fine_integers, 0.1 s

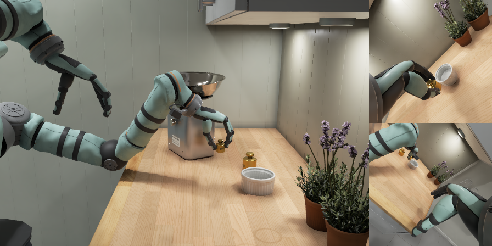R 401 -49 261, 0 0 -100, 100 0 0, 81, tips 13 -10 103, 18 89 104, 3 90 105. L 697 169 123, 21 2 -98, -98 -7 -21, 18, tips 13 -24 104, 18 -54 105, 3 -54 105. Camera 613 -750 413, -1 97 -24, 100 1 0
40068,-4889,26140,22194,22235,-16,8060,1260,-1034,10330,1784,8897,10428,339,8961,10529,69692,16860,12298,-21728,20301,-2099,1756,1277,-2352,10449,1761,-5371,10526,296,-5365,10534

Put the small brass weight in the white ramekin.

40270,-4891,26007,22204,22247,-37,8060,1258,-1031,10331,1785,8896,10429,337,8961,10529,70468,16774,12106,-21741,20306,-2073,254,1389,-4025,9935,1724,-4386,10223,400,-4877,10397
